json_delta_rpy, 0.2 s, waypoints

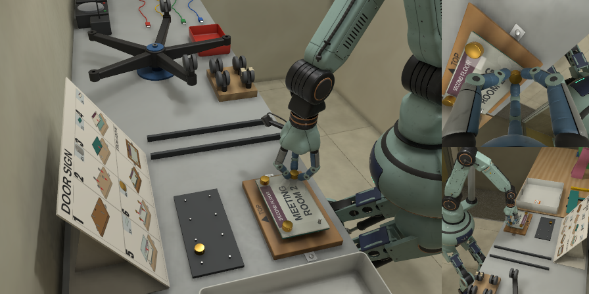R 279 232 62, 0 0 -100, -83 -55 1, 21, tips 0 -18 146, 16 10 146, -16 9 146. Base. Camera 330 965 724, 14 -76 -64, -98 -18 1

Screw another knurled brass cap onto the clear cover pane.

{"arm": {"position": {"x": -0.1, "y": 0.0, "z": 0.1}, "rotation": {"roll": 0.0, "pitch": 0.0, "yaw": -5.1}, "grip": 0.11, "thumb": {"thumb_x": 0.0, "thumb_y": 3.9, "thumb_z": 0.0}, "index": {"index_x": -2.9, "index_y": -1.9, "index_z": 0.0}, "middle": {"middle_x": 2.4, "middle_y": -1.2, "middle_z": -0.1}}, "base": {"forward": -0.5, "left": 0.3, "turn_left": 0.0}}
